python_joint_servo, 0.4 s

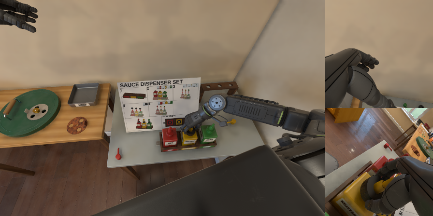R joints 10 67 -42 109 93 -52 -69, 346 -253 147, 0 -1 -100, 7 100 -1, 40, tips 13 14 104, 20 66 105, 5 66 105, -8 33 53, -18 33 47. L joints 75 52 -43 106 82 -65 74, 561 143 611, 7 -81 -58, -99 -11 2, 81, tips 13 10 103, 18 -89 104, 3 -89 105, -11 -90 102, -24 -88 86. Torso joints 929. Base. Head -20 56. Camera 120 -25 767, 52 -19 -83, -34 -94 0
right.servo_j([0.173, 1.164, -0.734, 1.895, 1.615, -0.903, -1.199])
right.gripper.move(0.040)
right.move_thumb(0.013, 0.014, 0.104)
right.move_index(0.020, 0.066, 0.105)
right.move_middle(0.005, 0.066, 0.105)
right.move_ring(-0.008, 0.033, 0.053)
right.move_little(-0.018, 0.033, 0.047)
left.servo_j([1.304, 0.916, -0.748, 1.844, 1.436, -1.133, 1.300])
left.gripper.move(0.081)
left.move_thumb(0.013, 0.010, 0.103)
left.move_index(0.018, -0.089, 0.104)
left.move_middle(0.003, -0.089, 0.105)
left.move_ring(-0.011, -0.090, 0.102)
left.move_little(-0.024, -0.088, 0.086)
torso.move(0.929)
base.move(0.000, 0.000, 0.000)
head.move(-0.349, 0.976)

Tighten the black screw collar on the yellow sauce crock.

right.servo_j([-0.345, 1.081, -0.349, 2.166, 0.607, -0.681, 0.242])
right.gripper.move(0.025)
right.move_thumb(0.015, 0.042, 0.097)
right.move_index(0.018, 0.051, 0.102)
right.move_middle(0.005, 0.051, 0.101)
right.move_ring(-0.008, 0.033, 0.050)
right.move_little(-0.018, 0.033, 0.045)
left.servo_j([1.303, 0.914, -0.749, 1.841, 1.435, -1.133, 1.298])
